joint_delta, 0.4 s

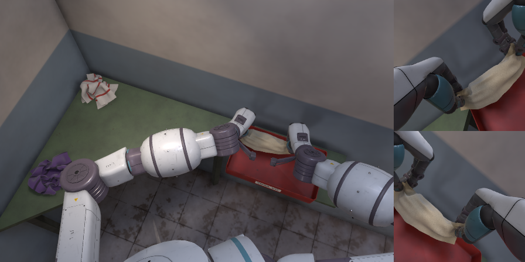R joints 83 116 -82 139 27 -52 88, 435 -589 151, 15 -14 -98, 83 -52 20, 0, tips 18 45 152, 28 64 155, 6 54 151. L joints 98 -7 -86 96 33 -69 55, 555 -451 145, 15 -12 -98, -62 76 -19, 0, tips 20 -43 153, 28 -64 155, 6 -59 152. Torso joints 454. Base. Camera 111 -87 1286, 40 -16 -90, -38 -92 0

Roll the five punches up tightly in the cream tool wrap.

R530552409511361525576500t507526490i501478491m500497499 L486473472504424530540500t504473490i500520491m500504497 T498 B500500500
